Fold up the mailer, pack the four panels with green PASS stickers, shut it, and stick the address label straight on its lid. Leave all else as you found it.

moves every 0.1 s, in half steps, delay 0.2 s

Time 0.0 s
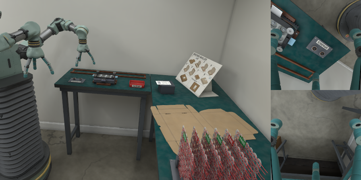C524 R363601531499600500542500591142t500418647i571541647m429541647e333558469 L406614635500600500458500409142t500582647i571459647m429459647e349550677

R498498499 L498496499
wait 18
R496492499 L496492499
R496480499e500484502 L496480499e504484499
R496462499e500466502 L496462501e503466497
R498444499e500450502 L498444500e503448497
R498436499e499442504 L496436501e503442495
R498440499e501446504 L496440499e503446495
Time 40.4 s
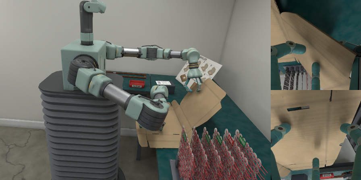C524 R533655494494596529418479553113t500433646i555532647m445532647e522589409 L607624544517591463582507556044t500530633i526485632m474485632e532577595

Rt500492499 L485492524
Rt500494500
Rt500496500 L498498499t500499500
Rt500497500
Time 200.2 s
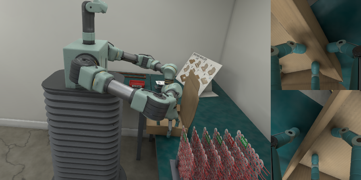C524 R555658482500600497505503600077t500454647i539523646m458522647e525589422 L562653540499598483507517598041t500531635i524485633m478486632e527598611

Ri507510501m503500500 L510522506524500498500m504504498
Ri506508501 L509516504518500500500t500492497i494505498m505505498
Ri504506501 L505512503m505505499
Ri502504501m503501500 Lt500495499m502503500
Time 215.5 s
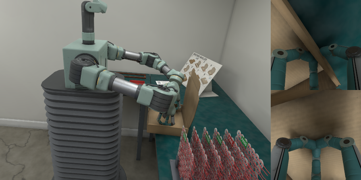C524 R556663501500600501438500578000t500494630i507502631m496503631e531589437 L571658544502599517512483598011t500517634i507490627m493490627e535590595

hold
hold
hold
hold
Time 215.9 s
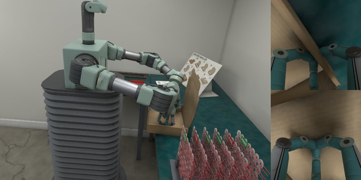C524 R556663501500600501438500578000t500494630i507502631m496503631e531589437 L571658544502599517512483598010t500516634i507490627m493490627e535590595

hold
hold
hold
hold
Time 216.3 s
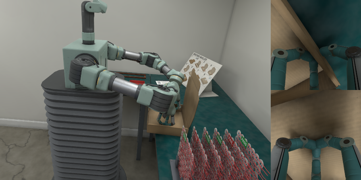C524 R556663501500600501438500578000t500494630i507502631m496503631e531589437 L571658544502599517512483598010t500516634i507491627m493491627e535590595

Lt500478482i481516483m519516484
hold
hold
L499502513500500500500t500479482i480515481m520515482
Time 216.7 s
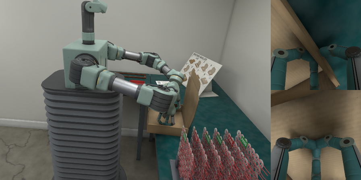C524 R556663501500600501438500578000t500494630i507502631m496503631e531589437 L571658545502599517512483598006t500514633i506493628m493493627e535590595

L499502515498500500500
L500502516496500501500
L500500518494498501500
L501500520
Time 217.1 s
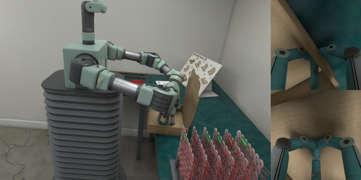C524 R556663501500600501438500578000t500494630i507502631m496503631e531589437 L571658545502599516512484598006t500514634i506492629m494492628e535590596

L501500520496498501500
L501500520t500479481i479517478m521517479
hold
hold
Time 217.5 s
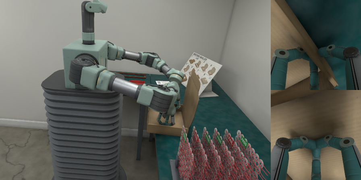C524 R556663501500600501438500578000t500494630i507502631m496503631e531589437 L571658545502599513513487598006t500512634i506491629m494491629e534591598

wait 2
L499502515500498500500
L500502510
R500524498 L501502506
R500518500 L500504500500498500500
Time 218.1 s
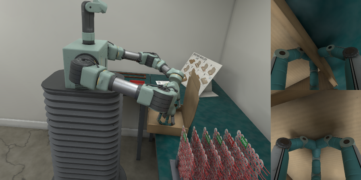C524 R556663501500600501438500578000t500494630i507502631m496503631e531589437 L571658545502599512513488599006t500512634i506491630m494491629e534591598

R498502500 L501504496498498500500t500478480m522517479
R497482503m525485473 L501504494
R491458512
R483432525500498498500t500519483i473487471 L499504496
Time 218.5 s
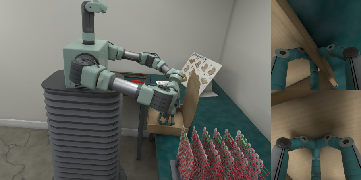C524 R556662501500600500438500578000t500493632i507501632m496502632e531588437 L571658545501599511511489599005t500513635i507493630m495493629e534591598

R470418548501490496500m525486471
R461418571500484492500
R454434593502478491500
R453452604502476489500t500516486i476488476m522488476
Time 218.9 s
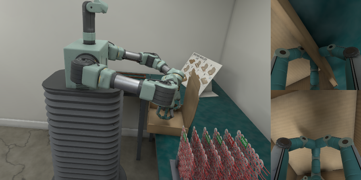C524 R552650508502600500434501575000t500493632i506501632m496502632e533580441 L572658544501599511511489599005t500514635i507493630m495493630e534591598

R453470612504476489500t500512490i480491483m518491483
R453480616504476489500t500508493i485493488m513494488
R465490619502480491500t500504496i491496493m508497493
R478498616503486495500t500500499i497499498m502500498
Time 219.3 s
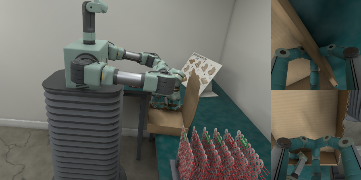C524 R544644527509600502424506565000t500493632i506501633m496502632e536576457 L572658544501599511511489599005t500514635i507493630m495493630e534591598

R495512602501492498500t500499499i498499498m502500498
R504520579m502500498
R507518546
hold
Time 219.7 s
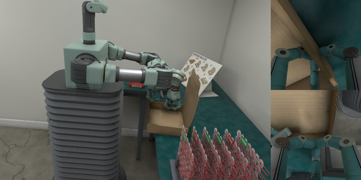C524 R542645546511599503420507560000t500490632i507502633m495503632e535578475 L572658544501599510511489599005t500514635i507493630m495493630e534591597

hold
Rt500502500
hold
hold
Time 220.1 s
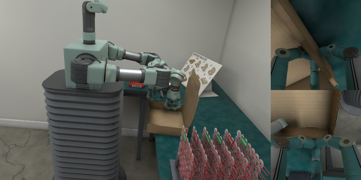C524 R543646549511599503420507560000t500490632i507502633m495503632e535579477 L572658544501599511511489599005t500514635i507493630m495493630e534591597

hold
R497498497
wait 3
R500502498
R502506500502500500500
R504512499
R504514499
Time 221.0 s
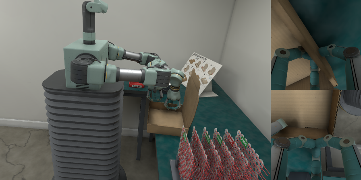C524 R543647549511599503420507560000t500491632i508502633m495504632e535579477 L572658544501599510511489599005t500514635i507493630m495493630e534591597

R501514498t500502499
R500514498
R498516499
R500520498
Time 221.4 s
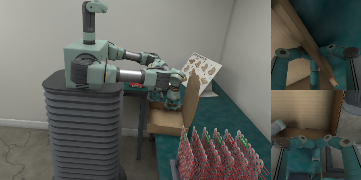C524 R544649549511599504420506560000t500491632i508502632m495503632e534581477 L572658544501599511511489599005t500514635i507493630m495493630e534591597

R500522498 Lm521516477
R500524498t500501500
hold
Ri497499500
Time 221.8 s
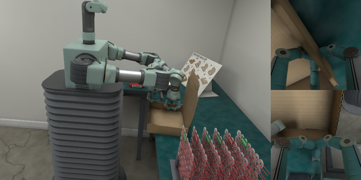C524 R544649549511599504420506560000t500491631i508502631m495504631e534581477 L572658544502599511511489599005t500514635i506493630m495493630e534591597

Rm502499500
hold
hold
R500512498
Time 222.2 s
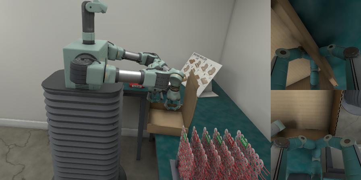C524 R544649549511599504420506560000t500491630i508501631m495504631e534581477 L572658544502599511511489599005t500514635i506493630m495493630e534591597

R500502498
R500486498
R499468496
R496448482500502500500
R495436462500504500500i497499498 L501502496
R491442428499508502500 L511502495
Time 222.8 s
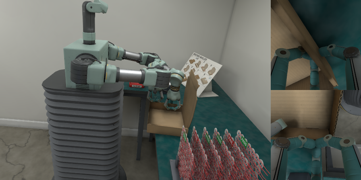C524 R544645549511599504420506560000t500491632i508502633m495504632e535578477 L572658544501599510511490599005t500514635i506493630m495493630e534591597

R491454399497512503500 L523502493500498500500
R490466379497514503500 L537502493
R491472375497514503500 L546500493500496500500
R491474375497514505500 L548500495502496500500i478516476
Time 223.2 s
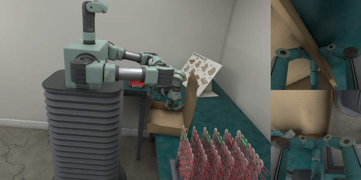C524 R542637534510599502424506565000t500491632i508502632m495504632e536572462 L574658544501599510510490599005t500514635i507493630m495493630e535591595

R493476376497514505500 L550500494t500477481
R495476376499514502500 L548498495502496500500
R497478375499514502500 L548498495500496498500
R499482375500516502500 L549498497500494498500
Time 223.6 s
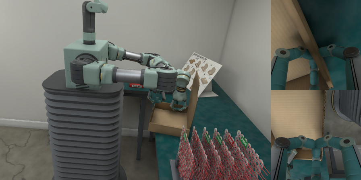C524 R541633512508600500430506571000t500491632i508502632m495504632e534569442 L583658542500599511508489599005t500514635i507493631m496493631e537590589

R502486378500516502500t500502499i496499498 L547498497t500477480
R502492397500514502500 L540498497502496500500
R502494421498510500500 L528498497
R500496457 L514498499
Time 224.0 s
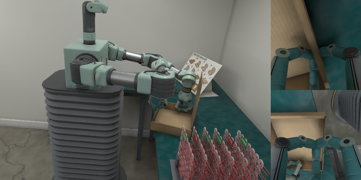C524 R541630490507600500437504577000t500491632i507502632m494504632e526567421 L591658542500599511506489599005t500514635i507493631m497492631e538589582

L505498503500498498500
hold
Rm503499498
hold
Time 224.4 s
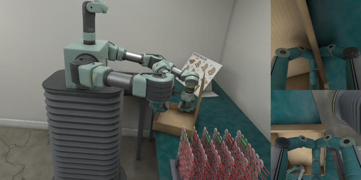C524 R541630485507600499438505579000t500491632i507502633m494504632e524567417 L593658541500599511505489599005t500514635i508494631m497492631e538589579

hold
hold
R497498503 L497498503
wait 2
R499498502 L497500503
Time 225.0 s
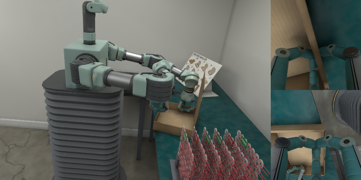C524 R541630485507600499438505579000t500491632i507502633m494504632e524567417 L593658542501599511505489599005t500514635i507493631m497492631e538589580

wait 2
L497498503t500486490i485510488m512510488
Lt500499499i498501499m502501499
Lt500501500i501500500m499499500
Lt500503500i502499500m498499500
Lt500504500i502498500m496499500
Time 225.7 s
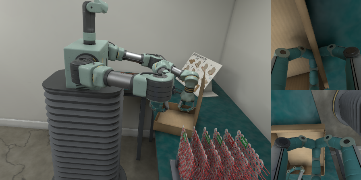C524 R541630485507600499438505579000t500491632i507502633m495504632e524567417 L593658542501599511505489599007t500515635i509493632m497492631e538589580

Lt500506499i505497500m491497501
Lt500512499i513493500m480493501
Lt500516500i520490505m471488504
Lt500515504i517491507m479492507
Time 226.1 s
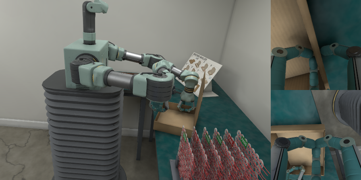C524 R541630485507600499438505579000t500491632i507502633m495504632e524567417 L593658542501599511505489599022t500522635i514490632m488488632e538589580

Lt500509504m489496506
Lt500503502i505498502m496499504
Lm499501501
Lm500501500
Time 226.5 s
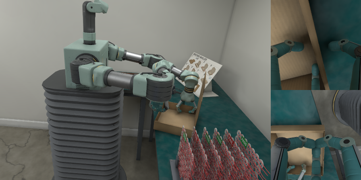C524 R541630485507600499438505579000t500491632i507502633m495504632e524567417 L593658542501599511505489599058t500537638i531481638m467480639e538589580

L498494500m501501500
L496490499498508500500t500501501
L494482499496522501500
L489476498494534501500
